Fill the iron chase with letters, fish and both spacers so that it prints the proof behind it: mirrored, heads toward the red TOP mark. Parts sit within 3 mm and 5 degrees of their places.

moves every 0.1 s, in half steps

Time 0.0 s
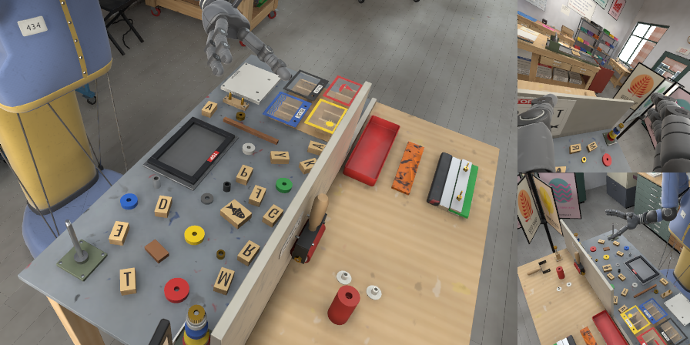C548 R509621430547522415425458448152t500408677i515590678m485590678e400527473

R499498504
B501505501
B503517505
B505533509
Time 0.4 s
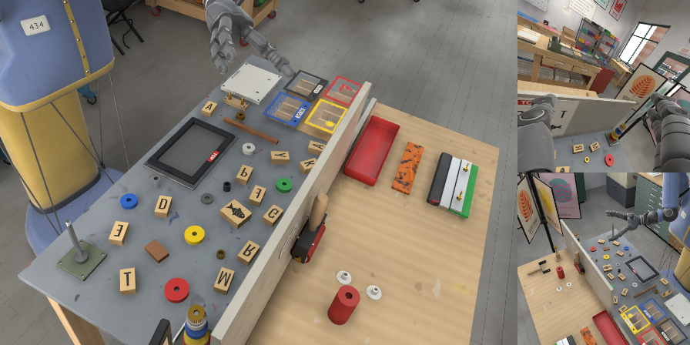C548 R513621434548522415426459447152t500408677i515590678m485590678e403527475

B507544511
B508549512
B507548513
B506541511
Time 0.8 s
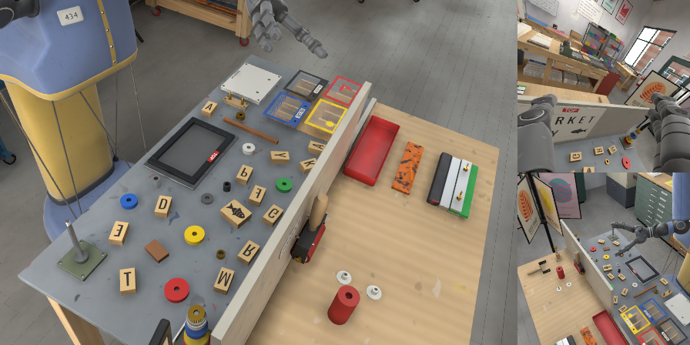C548 R535622457551522417428458445152t500408677i515590678m485590678e421527492

B504527507
hold
hold
hold
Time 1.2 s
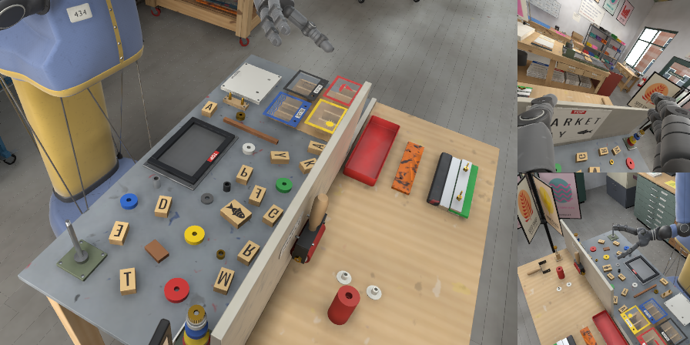C548 R537621460552522417428458444152t500408677i515590678m485590678e425527497

R501498503
hold
hold
hold
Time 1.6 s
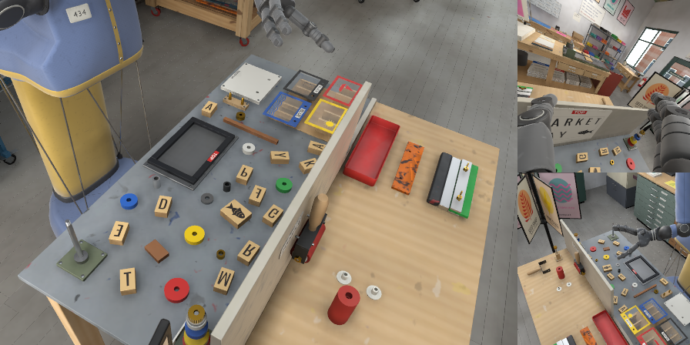C548 R538622461552522417428458444152t500408677i515590678m485590678e426527498

hold
Rt500501500i500499500m500499500
R499500504t500509500i500491500m500491500e503500509
R499504508501500503500t500512500i500488500m500488500e502498520
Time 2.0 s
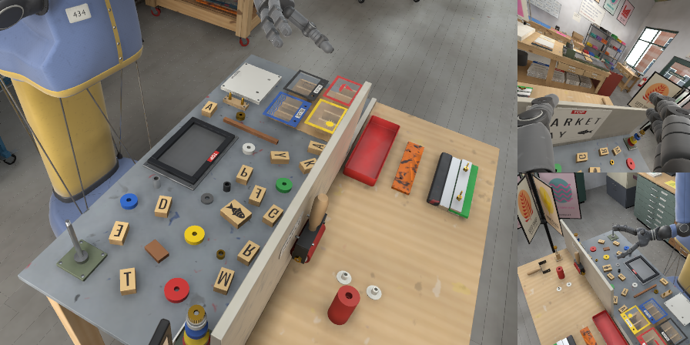C548 R538622461552522417428458444149t500414677i515585679m485585679e426527499

R498512514504502506500t500511500i500489500m500489500e504502512
R496522518506504506500t500509499i500490499m500490499
R495534522510504509500t500507500i500489500m500489500
R493544527512504514500t500506500i500489500m500489500
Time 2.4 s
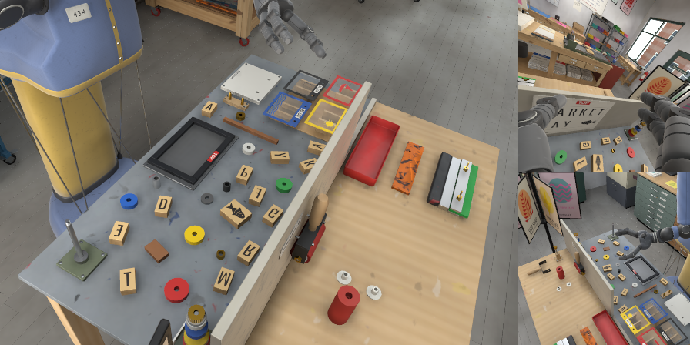C548 R537629465548530418430457443123t500425677i515571678m485570678e427528500

R490550530513506517500t500506500i500489500m500489500
R491554535516506516500t500507500i500489500m500489500
R490556537518504516500t500507500i500489500m500489500
R491556535517504518500t500508500i500489500m500489500e519518481
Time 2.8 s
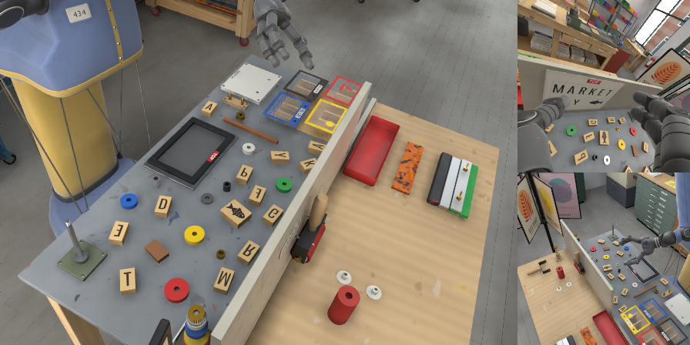C548 R535642472540545421433455440102t500433677i515557678m485557678e432531497

R489554532517504518500t500508500i500488500m500488500e515514494
R489554532520504517500t500509500i500488500m500488500e514512496
R489554534520502515500t500509500i500488500m500488500e514514482
R487556532520502515500t500509500i500488500m500488500e519520468
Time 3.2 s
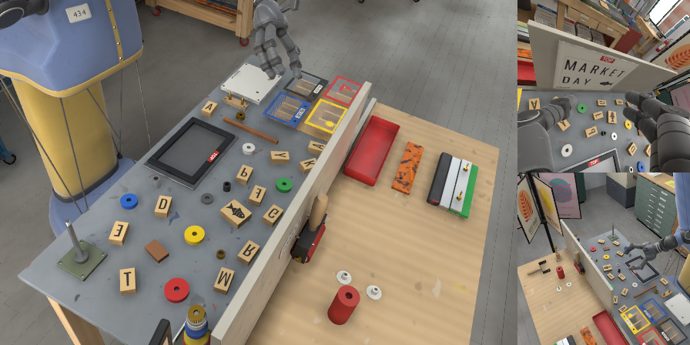C548 R532655479532561427438456436077t500444677i515544678m485544678e435534496

R488556530520500517500t500509500i500488500m500488500
R487556532522500518500t500511500i500495500m500495500
R485556533522500516500t500511500i500495500m500495500
R486556531521500513500t500512500
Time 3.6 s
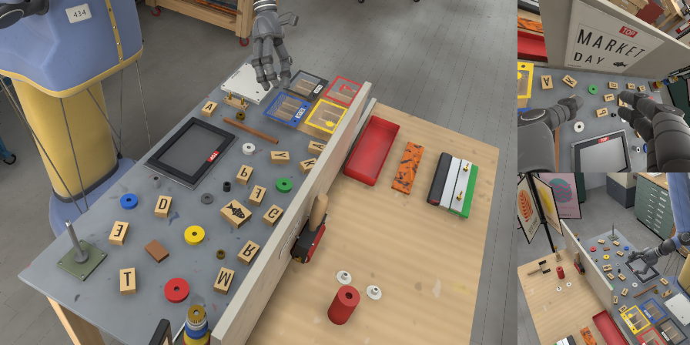C548 R530668486524575438443459429057t500456677i515535678m485535678e439539489

R486556529521500513500t500503500i500499500m500499500
R487556532523500514500t500503499i500496499m500496499
R486556531523500514500t500504500i500499500m500499500e518532453
R486556529523498512500t500504499i500498499m500498499e516534453
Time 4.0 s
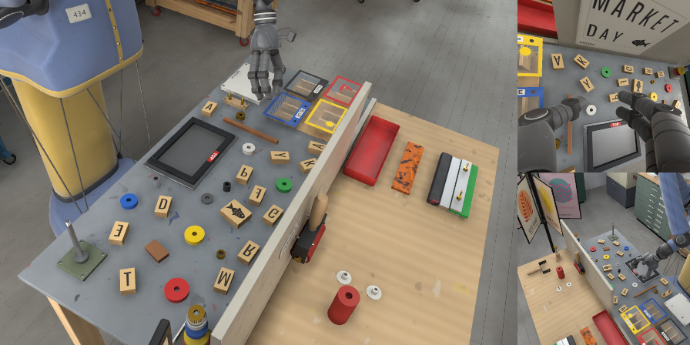C548 R527682492516586451447466423048t500462677i515533678m485533678e443546479

R486556529523498512500t500506499i500496499m500496499e521546437
R484558529522498509500t500501500i500499500m500499500e524558428
R485558527522500509500t500503500i500498500m500498500
R485560527524498510500t500501501i500503501m500503501
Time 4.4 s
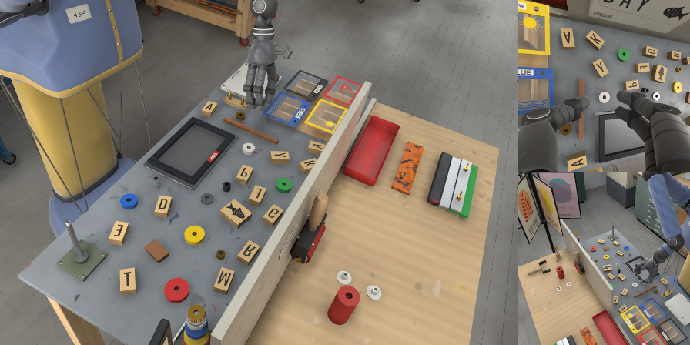C548 R524695498509594466450475417043t500465676i515531678m485531678e447556467

R485558527524498510500
R485560527523498507500
R488560523523500507500i500501500m500501500
R489560522523500507500
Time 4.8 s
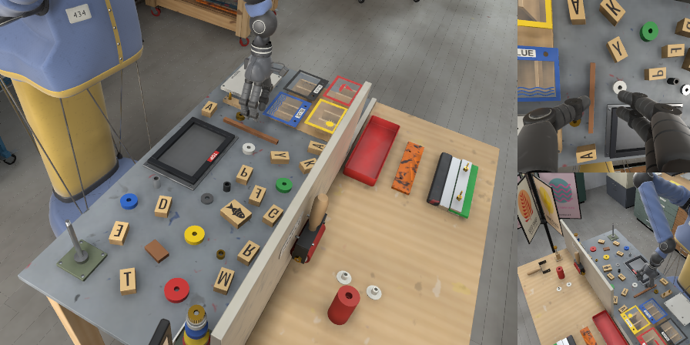C548 R521709504503599483452487413045t500466677i515533678m485533678e450567454

R490558518523500506500
R491554516520500504500e504554449
R492542510516500503500e502544461
R495530509512500502500e500536466
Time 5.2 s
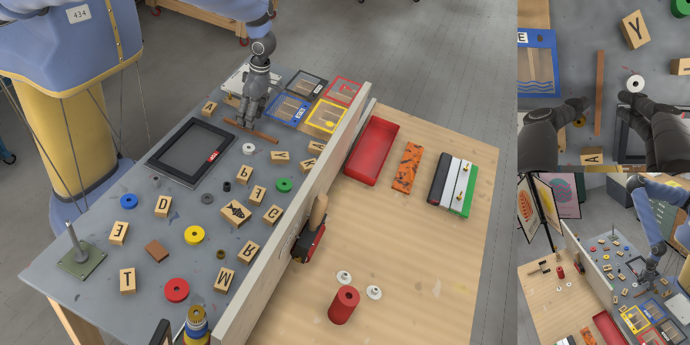C548 R519721506500600497452497412045t500466677i515533678m485533678e451579444

R498518506508500501500e501526477
R499510502
R499504502502500501500
hold
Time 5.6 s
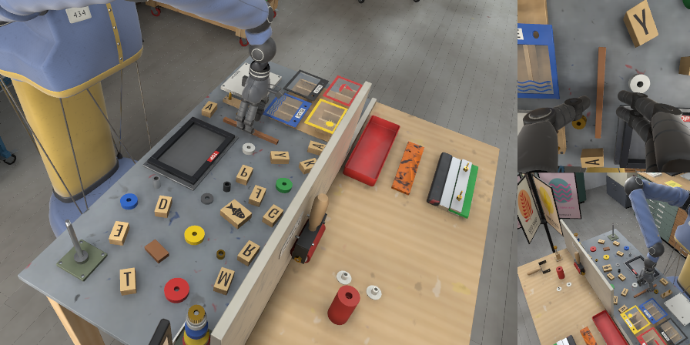C548 R519723507500600500452500412045t500466677i515533678m485533678e451582441

hold
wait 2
R499496504
R498496506
hold
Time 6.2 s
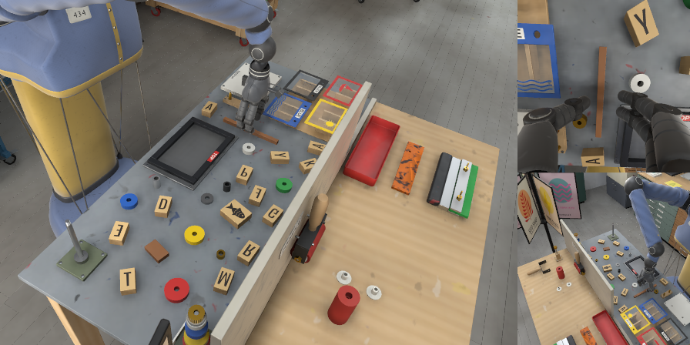C548 R519723507500600500452500412045t500466677i515533678m485533678e451582441

hold
hold
R503500505t500506500i500495500m500495500
R504504506
R504508506t500506500i500495500m500495500
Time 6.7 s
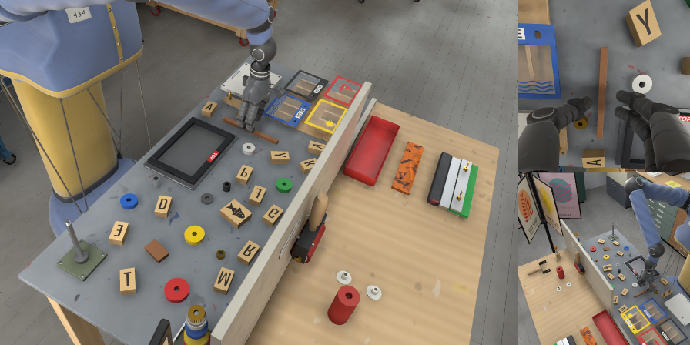C548 R520724507500600500452500412036t500471677i515529678m485529678e452582442

R506510508t500506500i500495500m500495500
R504518506501500498500t500506500i500495500m500495500
R501524503t500506500i500495500m500495500
R499528502t500506500i500495500m500495500
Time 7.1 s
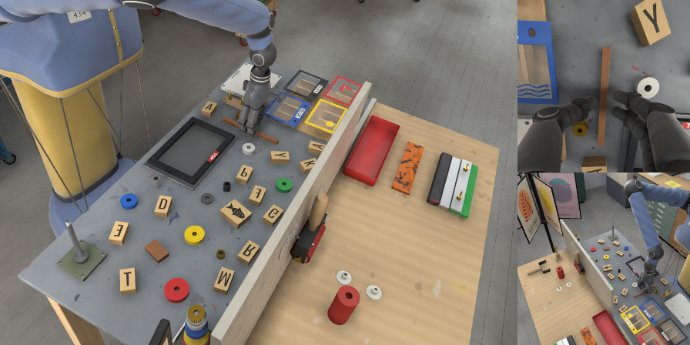C548 R520728508500600500452500412024t500478677i515524678m485524678e453585442

R499526504t500506500i500495500m500495500
R499518504t500506500i500495500m500495500
R499508502t500506500i500495500m500495500
Rt500505500i500495500m500495500
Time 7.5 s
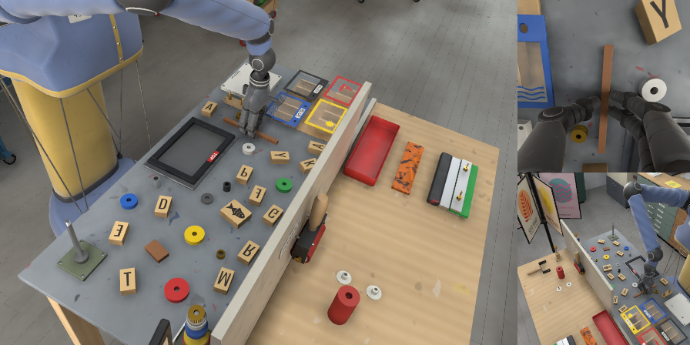C548 R521732508501600501452501412013t500483677i515518678m485518678e455588441

R497504501t500506500i500495500m500495500
Rt500503498i500499499m500499499
Rt500506497i500497498m500496498
Rt500509496i500494497m500494497
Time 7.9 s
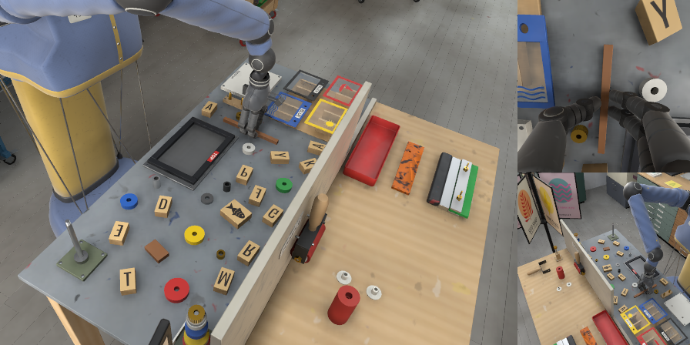C548 R521732508501600501452501412010t500484677i515517678m485517678e455588441

Ri500493498m500493498
hold
R498502499t500509497
R498496499
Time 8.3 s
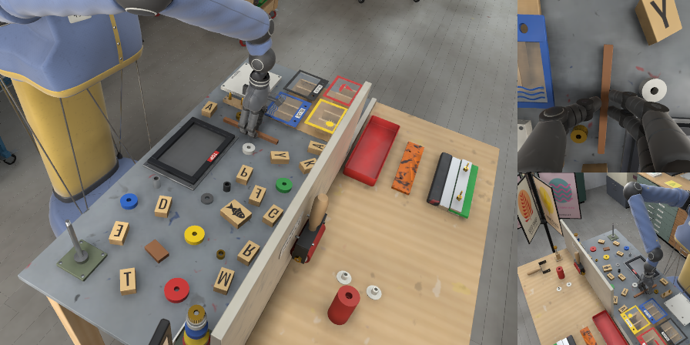C548 R520732508501600501452501412010t500485677i515517678m485517678e455588441

R497486501
R496466501498502499500
R490448499499506496500
R479436493499518489500e459460470
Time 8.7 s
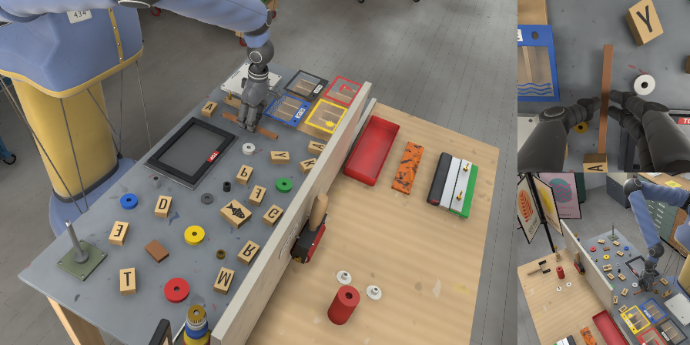C548 R519724507503600500449502414009t500485677i515517678m485517678e452584440

R467436485501530485500e447462455
R454450474504542482500e439478436
R441470468506554481500e436494426
R434486464509562484500e436508424
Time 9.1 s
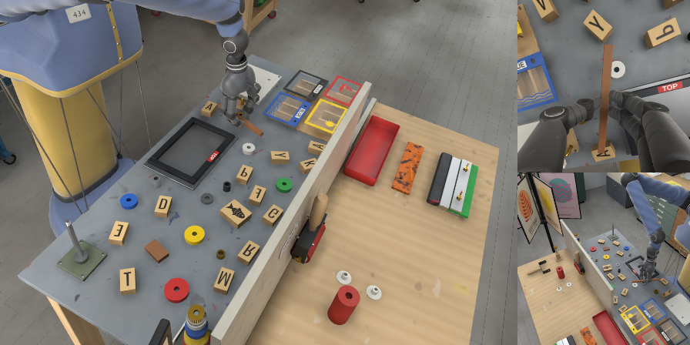C548 R508715501517598500423514438009t500485677i515517678m485517678e438578427

R428498462510566489500e443516431
R427508459512568496500e447520436
R429510460512568502500e452522442
R429508460512568508500e452520448
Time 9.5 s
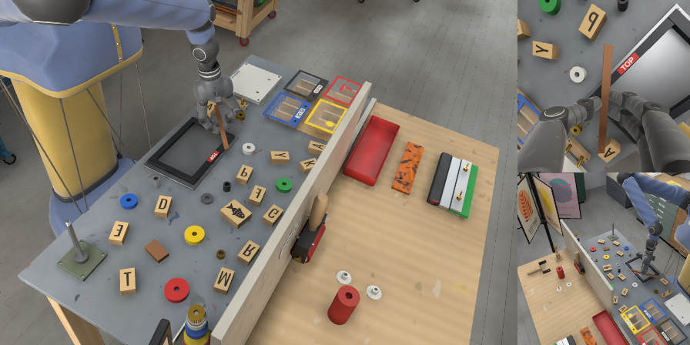C548 R492716491520598499403520486009t500485677i515517678m485517678e426581413

R431506460513568513500e452518453
R437508462511566516500e457518457
R441510468511560518500e465518465
R454518474506546519500
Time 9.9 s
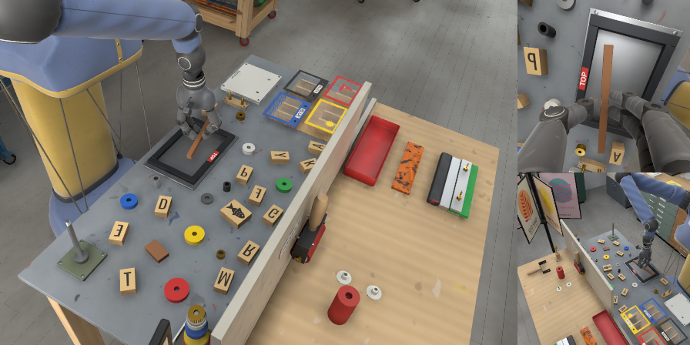C548 R478719483509600501406508533009t500485677i515517678m485517678e416584404

R466522481505534518500
R480524489503522511500
R489520496500512506500
R494510500
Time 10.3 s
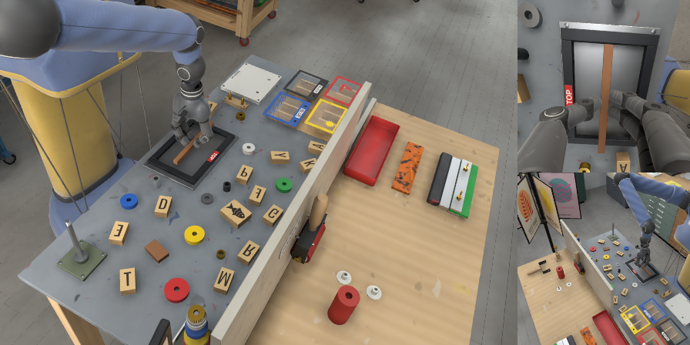C548 R474724480502600503412500547009t500485677i515517678m485517678e415589401

hold
R499498502
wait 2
R500498500
R499498496
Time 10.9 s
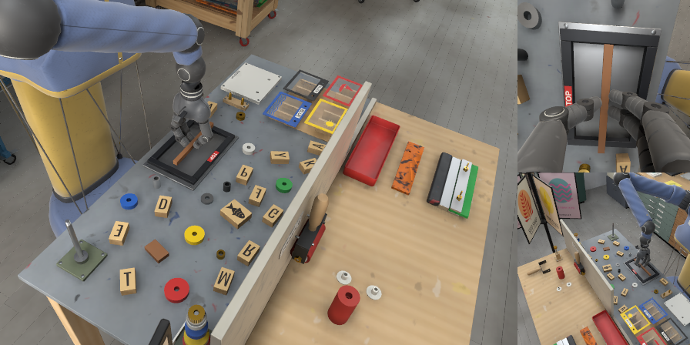C548 R474724480502600502412500547009t500485677i515517678m485517678e416589401

R499502497
R500506500
R499510502
R499510502
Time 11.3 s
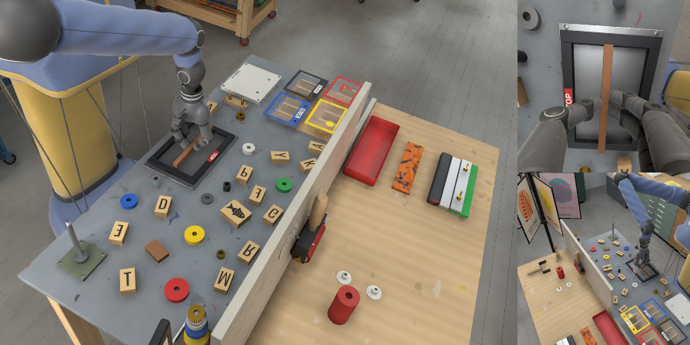C548 R474726479502600502412500547009t500485677i515517678m485517678e416591400

R497506501
hold
R497502501497500501500
R499504502495500503500
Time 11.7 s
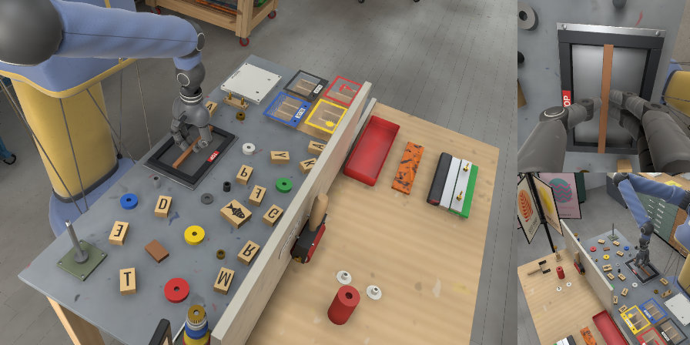C548 R474727479501600502412500547009t500485677i515517678m485517678e416592400

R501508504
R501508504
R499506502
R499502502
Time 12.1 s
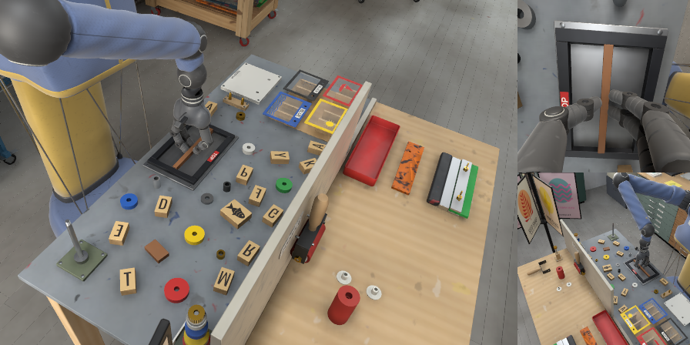C548 R474729479500600500412500547009t500485677i515517678m485517678e419593402

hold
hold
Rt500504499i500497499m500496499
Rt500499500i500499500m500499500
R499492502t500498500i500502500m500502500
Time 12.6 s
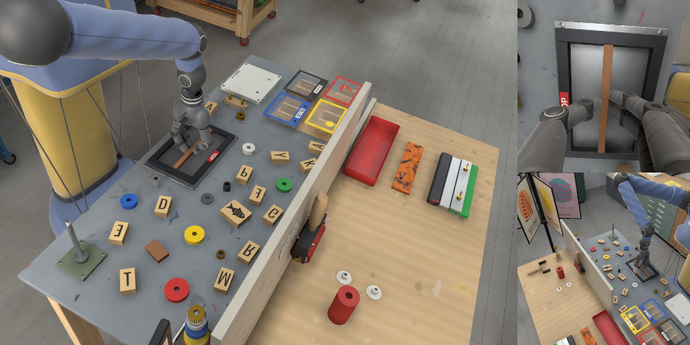C548 R474729479500600500412500547010t500485677i515518678m485517678e419593402

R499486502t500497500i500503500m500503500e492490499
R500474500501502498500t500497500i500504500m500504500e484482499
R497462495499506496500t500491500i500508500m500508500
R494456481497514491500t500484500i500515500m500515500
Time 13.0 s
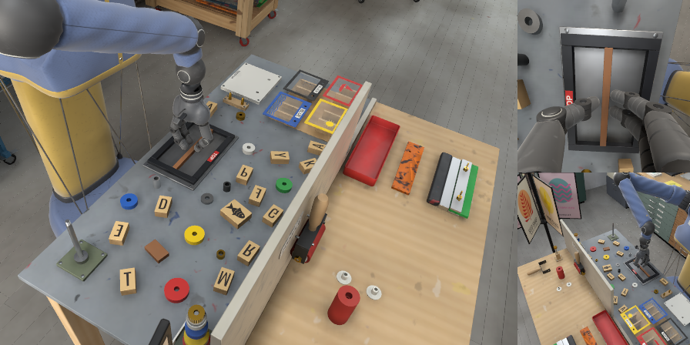C548 R474724478502600500413502549019t500480677i515522678m485522678e415588401

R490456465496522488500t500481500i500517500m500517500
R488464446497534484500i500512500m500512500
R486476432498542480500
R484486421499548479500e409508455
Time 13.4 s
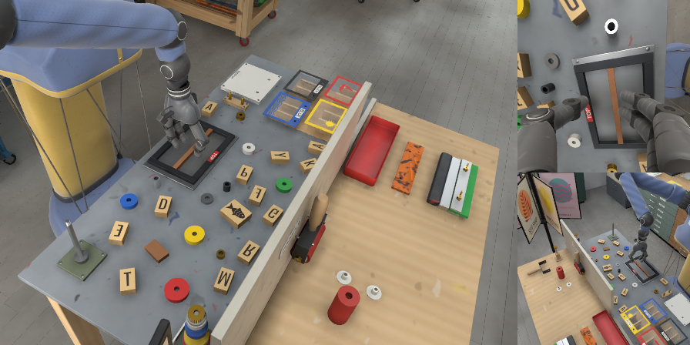C548 R472717466514599496428513568053t500462677i515537678m485537679e399586393

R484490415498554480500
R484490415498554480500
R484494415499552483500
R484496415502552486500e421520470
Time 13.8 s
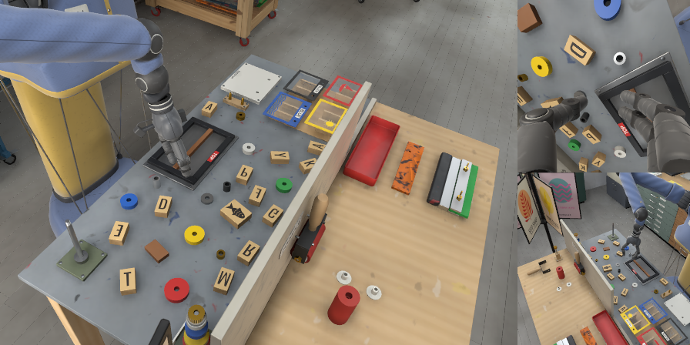C548 R468715446525596488463521591054t500461677i515538678m485538679e380589385

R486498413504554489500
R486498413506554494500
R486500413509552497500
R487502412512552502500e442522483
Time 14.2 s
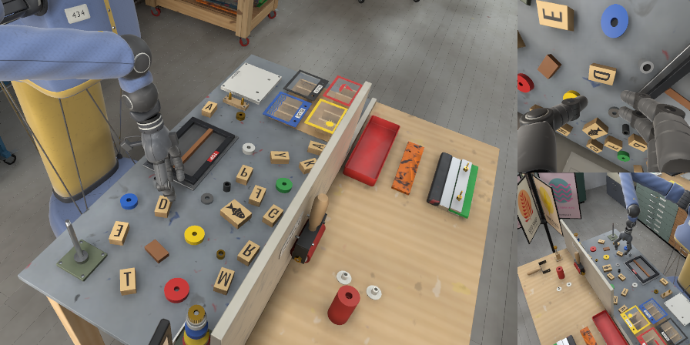C548 R465716426525596484504516599054t500461677i515538678m485538679e365594380

R487502412513552504500e453516489
R489502412515554507500e463516490
R488502414516554509500
R489506418517550512500
